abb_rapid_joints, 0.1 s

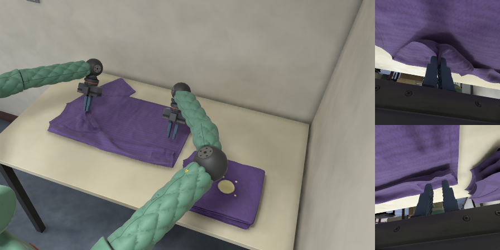R joints 104 26 -114 69 -51 106 -143, 859 -171 79, -57 -3 -82, 5 -100 0, 18. L joints 103 34 -114 67 127 -109 34, 864 300 68, -59 -4 -80, 6 -100 1, 4. Torso joints 475. Base. Camera -82 -619 1192, 66 26 -71, 39 -92 3
T_ROB_R: MoveAbsJ [103.9,25.7,-113.9,69.0,-51.4,106.3,-143.4], vmax, fine, tool0;
T_ROB_R: g_MoveTo 17.7;
T_ROB_L: MoveAbsJ [103.0,34.0,-114.5,67.4,126.6,-108.7,34.1], vmax, fine, tool0;
T_ROB_L: g_MoveTo 3.7;
Set_torso [475.2];
Set_base [0.0,0.0,0.0];

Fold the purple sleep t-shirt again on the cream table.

T_ROB_R: MoveAbsJ [103.9,25.7,-113.9,69.1,-51.4,106.3,-143.4], vmax, fine, tool0;
T_ROB_L: MoveAbsJ [102.0,32.9,-115.6,65.4,126.3,-107.6,32.4], vmax, fine, tool0;
T_ROB_L: g_MoveTo 0.0;
